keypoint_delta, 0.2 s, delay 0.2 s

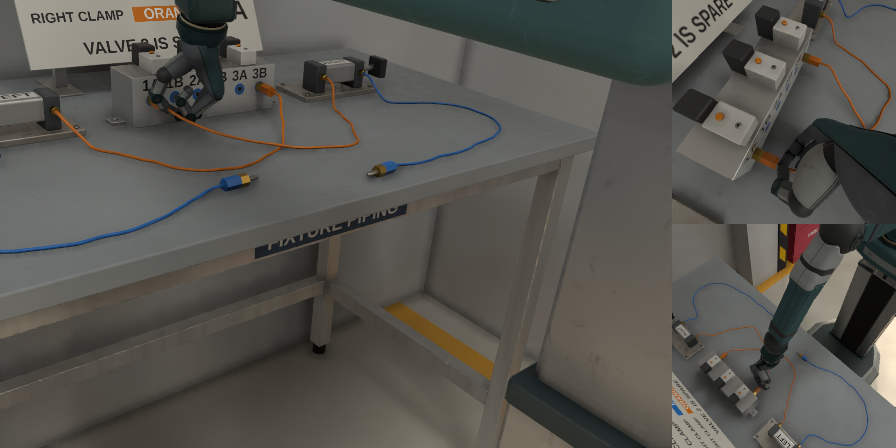R -217 328 986, -67 73 -8, 62 62 47, 0, tips 17 39 105, 19 50 106, 7 45 64. Camera 358, 4 43 90, 100 -9 0

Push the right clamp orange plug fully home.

R501500498490490493511511509t500486501i498518501m499499508
